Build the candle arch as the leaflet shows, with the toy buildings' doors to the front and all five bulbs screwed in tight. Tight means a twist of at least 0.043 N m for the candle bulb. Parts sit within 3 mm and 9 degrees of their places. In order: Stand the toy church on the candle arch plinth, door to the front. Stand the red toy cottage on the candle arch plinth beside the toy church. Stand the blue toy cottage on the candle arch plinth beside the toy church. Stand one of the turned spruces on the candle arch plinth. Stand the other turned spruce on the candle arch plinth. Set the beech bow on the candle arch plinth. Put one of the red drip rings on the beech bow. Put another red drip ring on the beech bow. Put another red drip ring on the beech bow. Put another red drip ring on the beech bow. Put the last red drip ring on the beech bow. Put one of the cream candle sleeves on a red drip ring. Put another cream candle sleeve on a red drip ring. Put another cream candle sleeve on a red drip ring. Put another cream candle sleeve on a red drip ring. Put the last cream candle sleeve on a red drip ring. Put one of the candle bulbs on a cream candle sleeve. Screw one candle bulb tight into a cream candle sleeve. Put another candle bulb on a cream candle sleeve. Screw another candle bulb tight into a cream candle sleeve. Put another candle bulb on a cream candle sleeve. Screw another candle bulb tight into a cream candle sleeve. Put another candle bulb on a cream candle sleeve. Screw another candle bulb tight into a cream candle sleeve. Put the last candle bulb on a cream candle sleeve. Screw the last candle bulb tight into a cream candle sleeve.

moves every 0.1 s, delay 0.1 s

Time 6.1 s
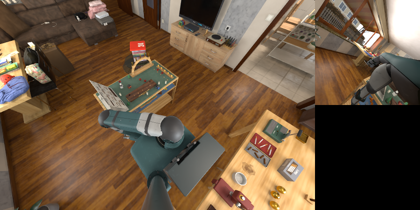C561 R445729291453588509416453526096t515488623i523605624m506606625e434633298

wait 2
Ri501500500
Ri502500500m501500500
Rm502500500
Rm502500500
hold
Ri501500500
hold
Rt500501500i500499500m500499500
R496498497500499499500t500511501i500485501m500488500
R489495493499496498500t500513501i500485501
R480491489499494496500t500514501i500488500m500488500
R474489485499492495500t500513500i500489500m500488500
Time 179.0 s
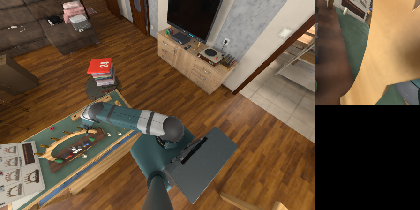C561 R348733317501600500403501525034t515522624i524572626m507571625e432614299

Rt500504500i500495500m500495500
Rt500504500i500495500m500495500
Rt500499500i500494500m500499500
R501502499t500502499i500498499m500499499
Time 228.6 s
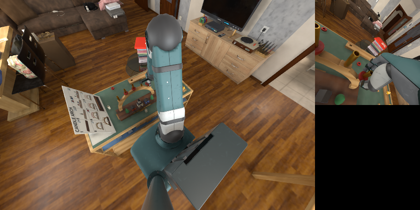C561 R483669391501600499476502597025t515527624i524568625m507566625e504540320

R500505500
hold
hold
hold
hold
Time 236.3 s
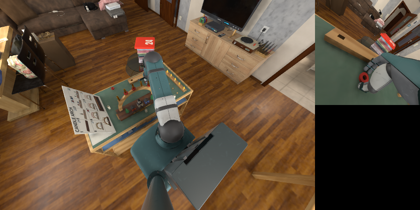C561 R470712436500600499476501597039t515520625i524574625m506574625e494589357

hold
hold
Rt500506500i500495500m500495500
R501502499
Rt500506500i500495500m500495500
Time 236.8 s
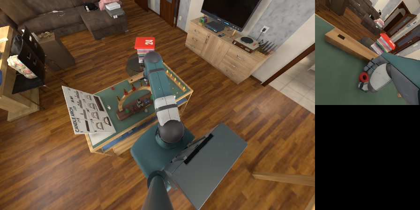C561 R470712436500600499476501597035t515523625i524572625m506572625e494589357

R501502498t500505500i500495500m500495500
Rt500505500i500494500m500495500
R501502499t500500499i500494500m501500500
Rt500502499i500498499m500499499
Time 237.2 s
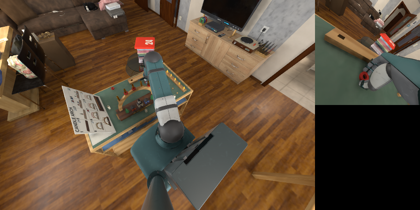C561 R470712436500600499476501597026t515527625i524568626m506568626e494589357

Rt500506499i499498499m500497499
Rt501511498i499496499m500495499
Rt501512497i499494499m500494498
hold
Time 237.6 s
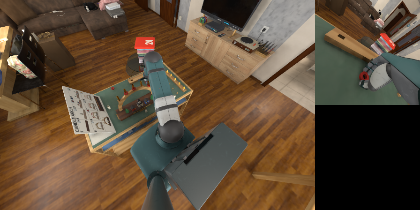C561 R470712436500600499476501597025t515528624i524568626m507568625e494589357

hold
R501493496
R500484492
R500472488500499500500
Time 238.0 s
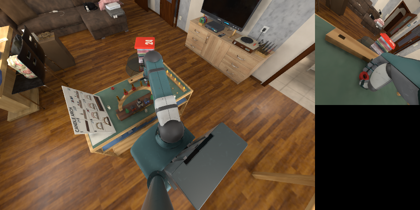C561 R470710434500600499476501597025t515528624i524568626m507567625e494588356

R500467482
R499460477500498500500
R499455473
R499452471499498500500
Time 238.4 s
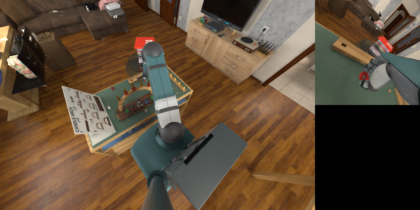C561 R470696427500600500474500597025t515528624i524567626m507567625e495575351

R498452470
R498453470499498500500
R498453469499498500500
R498454468499498500500
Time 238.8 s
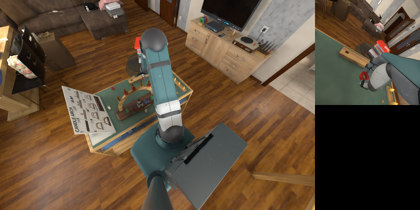C561 R470676415500600500472500596025t515528624i524567626m507567625e497556338

R498454468499498500500
R498455468499497500500
R498457469
R499462472499498500500
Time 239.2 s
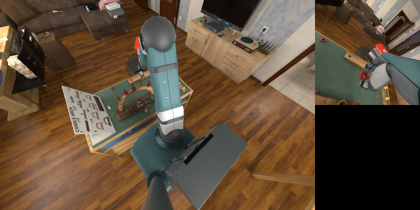C561 R469658402500600500469500595025t515528624i524567626m507567625e500542321

R498468476499498500500
R498475478499498500500
R498482478499498500500
R499488477500498500500
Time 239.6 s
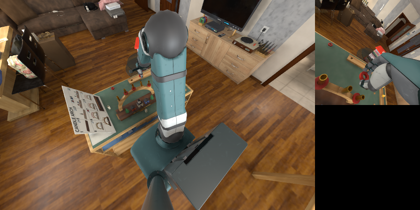C561 R469645392500600499467501594025t515528624i524567626m507567625e504534306

R499493477500497500500
R498500480
R498507485
R499511491499499500500
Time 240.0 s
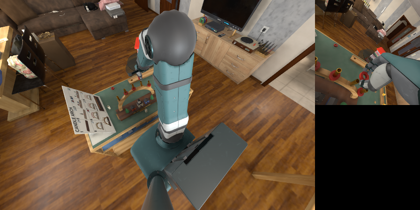C561 R468644383500600500464500593025t515528624i524567626m507567625e506531298

R500512497
R500509499
hold
hold
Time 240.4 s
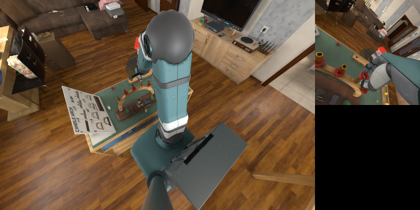C561 R468648381500600499463501593025t515528624i524567626m507567625e506532299

hold
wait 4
R501501499
R501502499
R500504499
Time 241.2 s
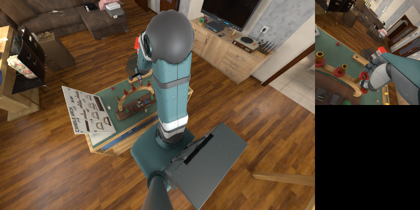C561 R469648381500600499463501593025t515528624i524567626m507567625e506532299

R500505500
R500506500
R500506500
R500506500
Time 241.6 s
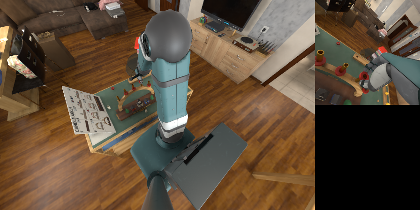C561 R469650381500600499463501593025t515528624i524567626m507567625e505532300

R500506500
R500506500
R500506500
R500506500
